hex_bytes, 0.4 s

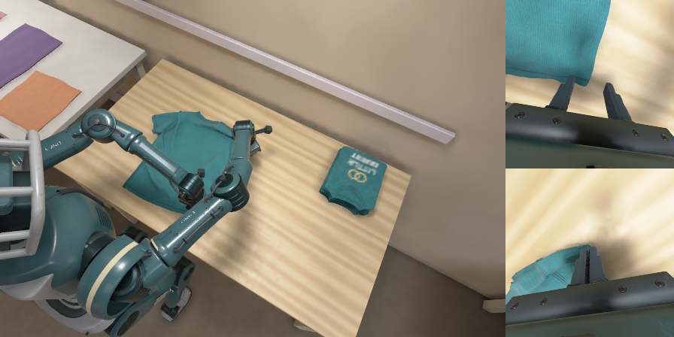R 26 1005 619, 14 96 23, 53 12 -84, 3. L -158 988 345, 0 100 -1, 93 -1 -38, 48. Base. Camera 1844, 3 89 46, 100 -3 0

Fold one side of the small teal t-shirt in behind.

800800800800800800FCC8008038AB800800800912800800800
